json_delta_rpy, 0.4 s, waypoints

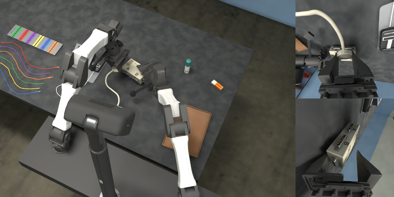R 573 166 42, 61 64 -47, 19 46 87, 75. L 497 257 114, 15 -30 -94, 25 93 -26, 39. Camera -383 -297 1634, 46 20 -87, 43 -90 2

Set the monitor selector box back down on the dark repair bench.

{"right": {"position": {"x": -7.7, "y": -28.4, "z": -0.8}, "rotation": {"roll": -3.7, "pitch": 3.1, "yaw": -0.3}}, "left": {"position": {"x": -0.1, "y": 0.1, "z": -0.1}, "grip": 0.46}}
